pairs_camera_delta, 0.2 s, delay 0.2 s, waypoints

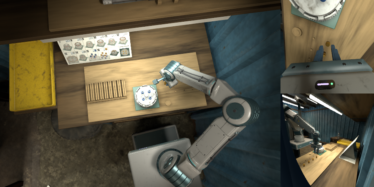R 157 -71 1082, 0 19 98, -53 -83 16, 24. Base. Camera 1128, 0 -19 -98

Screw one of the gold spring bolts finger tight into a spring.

position x=+4 y=-2 z=+9 rotation rx=+0.0 ry=-0.8 rz=-3.9 | base forward=+0 left=+0 turn_left=+0.0
